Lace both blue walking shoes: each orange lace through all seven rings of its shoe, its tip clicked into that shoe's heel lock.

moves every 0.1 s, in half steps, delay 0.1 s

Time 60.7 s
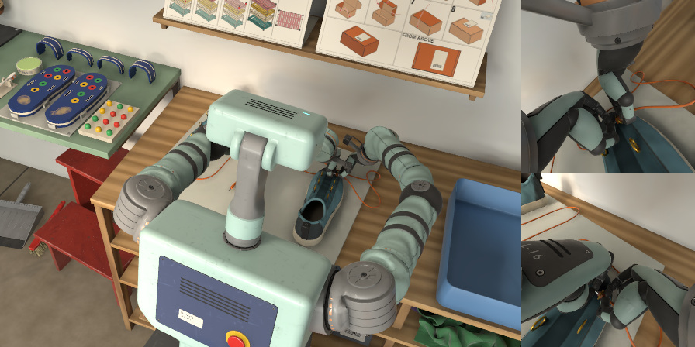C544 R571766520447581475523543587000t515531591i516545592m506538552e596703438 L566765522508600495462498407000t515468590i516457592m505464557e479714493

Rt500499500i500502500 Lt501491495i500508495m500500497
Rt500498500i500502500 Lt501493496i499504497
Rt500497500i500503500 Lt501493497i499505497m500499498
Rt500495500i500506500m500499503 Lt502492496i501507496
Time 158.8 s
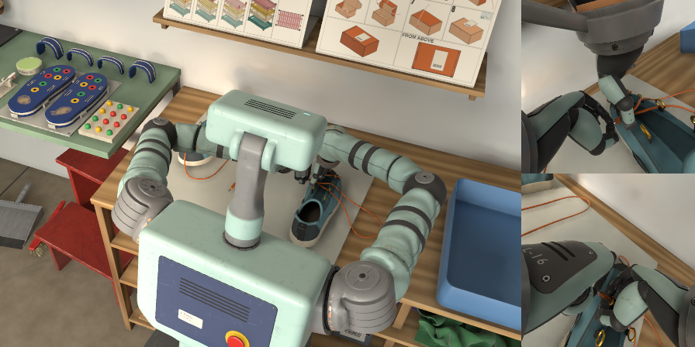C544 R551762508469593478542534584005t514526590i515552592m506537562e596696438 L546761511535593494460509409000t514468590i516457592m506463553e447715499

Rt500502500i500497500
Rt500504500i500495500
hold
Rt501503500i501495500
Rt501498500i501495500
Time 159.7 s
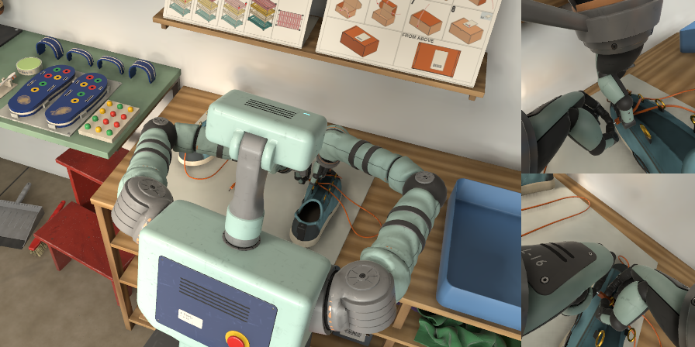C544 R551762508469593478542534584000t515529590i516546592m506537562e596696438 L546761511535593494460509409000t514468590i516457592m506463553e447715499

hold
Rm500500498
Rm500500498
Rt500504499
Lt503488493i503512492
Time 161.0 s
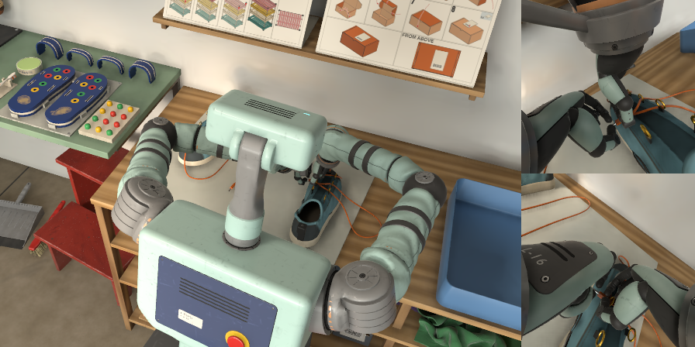C544 R551762508469593478542534584000t515530590i517545592m506537558e596696438 L546761511535593494460509409003t514472591i516451592m506463554e447715499

Rt501508496i501492495 Lm499501506
L500496498
Rt501509495i499491494m500500499 L496492499m500500503
L490486500
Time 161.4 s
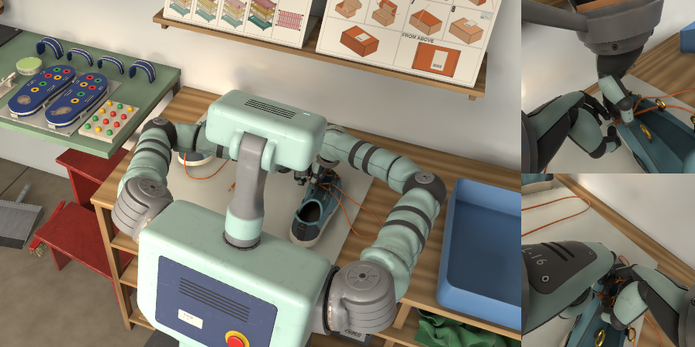C544 R551762508469593478542534584000t514531591i521544591m506537557e596696438 L546761511535593494460509409005t514474591i515447592m505464561e447715499

R496498499t503511494i498491494m500500498 L482482504t501500500
R492496502 L477482507i500501499
R484496504t502512494i502489493 L469484507
R478496503 L461486509
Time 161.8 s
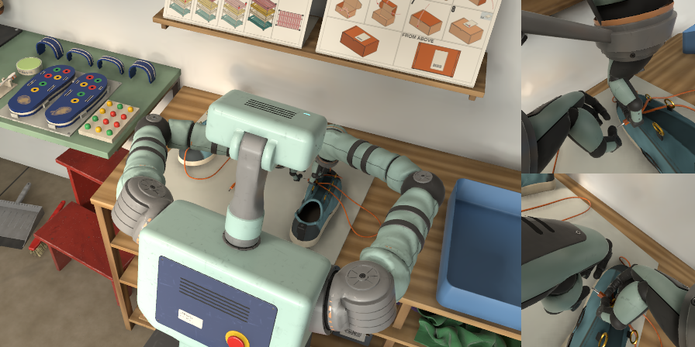C544 R549762509469592478542534584000t515531590i516545592m506537556e596696438 L542758513535593494460509409005t515474591i515447592m506464562e443713499

R478494501t502513493i503488492m500500499 L462486506e467480497
R481494498 L466488505
R483496496t502514492i503487491 L470490503
R483496498 L472492502
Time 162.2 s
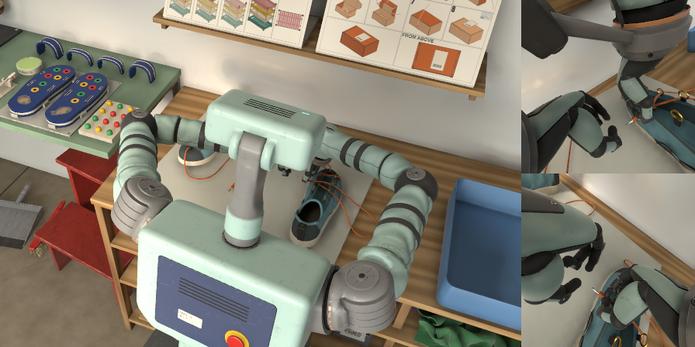C544 R545761510469593477542534584000t515531590i516545592m506537555e593696440 L534756515535593494460509409005t515474591i515448591m506464562e435709498

R483494498t502515491i503486490m500500499 L472490502
R483492498502500502500 L472490502
R481478498508500510500t503516490i504485489m500501499 L479484499496500501500
R483460498513500520500 L487474495492500502500
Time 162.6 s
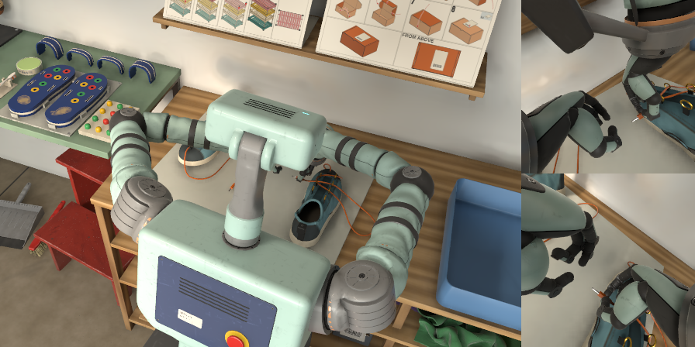C544 R541760510468592479541534585000t515531590i516545592m506537554e591696441 L527754516535593493460509409005t515474591i515448591m506464562e429707497

R483448498516500527500 L488466492490500500500
R479442499522500532500 L490464490490500500500
R479432497522500534500 L490472492492500502500
R479422497520500532500 L495480495494500501500
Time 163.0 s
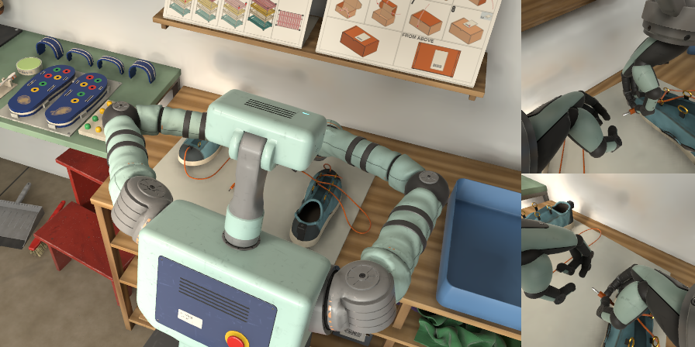C544 R536749510450586492535529589000t515531590i516545592m506538553e597695437 L525748514535593487460502408005t515474591i515448591m506464562e425702496

R483412496520502532500e530488477 L497488497
R488402492520502532500
R497394488520502532500
R507394486520504532500
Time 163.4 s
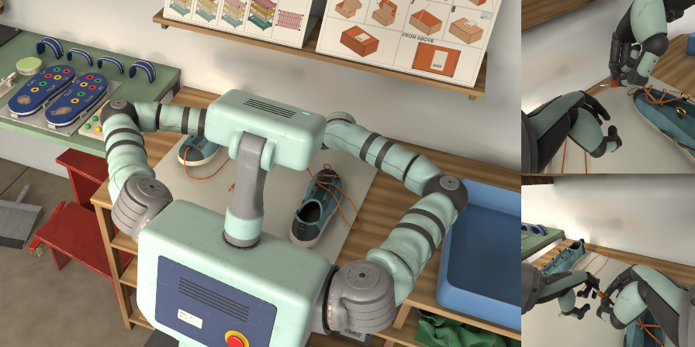C544 R532728510430572505530523593000t515531590i516545592m506538553e605692431 L524746514534593485460500408005t515474591i515448591m506464562e425700496

R514394482519504531500
R522394481519506529500
R528396477516508527500
R533398472514508524500
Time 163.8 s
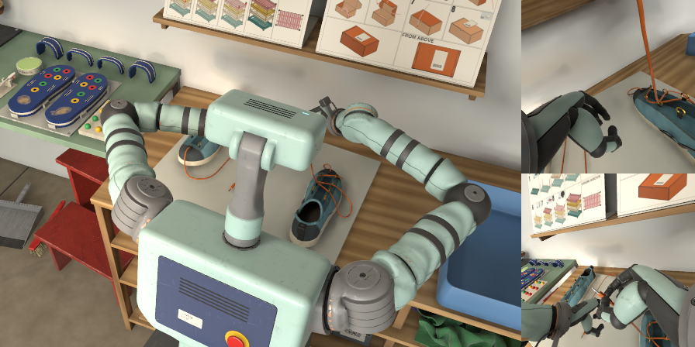C544 R536704507417553518530515594000t515531590i516545592m506538553e612689423 L524746514534593485460500408005t515474591i515448591m506464562e425700496

R540402467513508520500
R545404463512508518500
R552410460511508514500
R559416454512510510500
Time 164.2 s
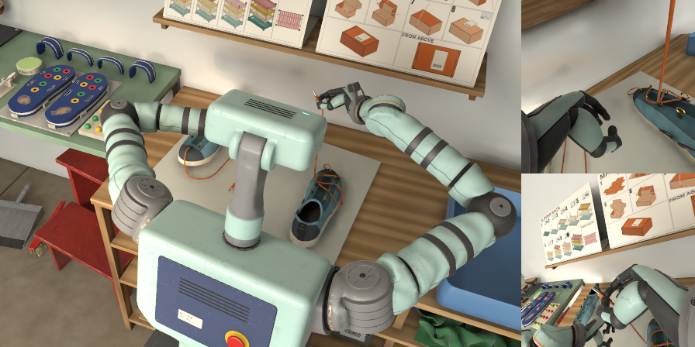C544 R545683500412538528534511593000t515531590i516545592m506538553e619684412 L524746514534593485460500408005t515474591i515448591m506464562e425700496

R565422451510512506500
R566426448507514505500
R568428446509514502500
R568432448509514502500
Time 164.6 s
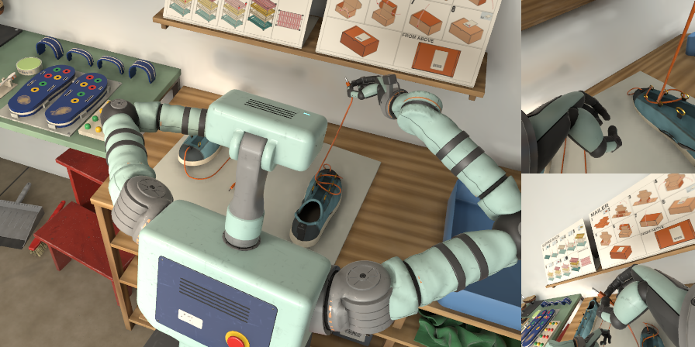C544 R559666490414532539543506590000t515531590i516545592m506538553e625679396 L524746514534593485460500408005t515474591i515448591m506464562e425700496

R559438454507512503500
R549448462504510501500
R535462474504506499500
R520476481502502500500
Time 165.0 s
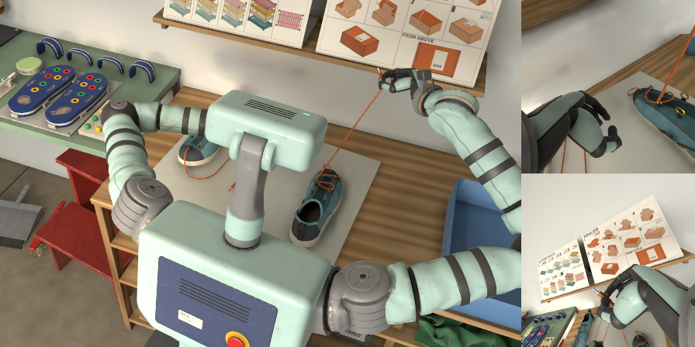C544 R572654481417529548551502586000t515531590i516545592m506538553e627675382 L524746514534593485460500408005t515474591i515448591m506464562e425700496

R508486490
R501492496
hold
hold
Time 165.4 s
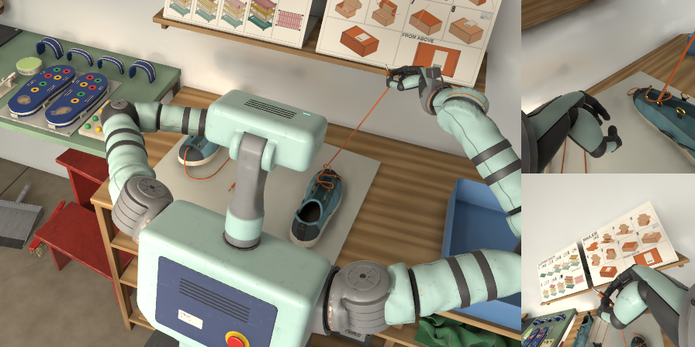C544 R574652479418529549551502586000t515531590i516545592m506538553e627675379 L524746514534593485460500408005t515474591i515448591m506464562e425700496

hold
hold
hold
R498498498 L498498498
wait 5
R498496498
hold
hold
R511508487502502500500
R525522476
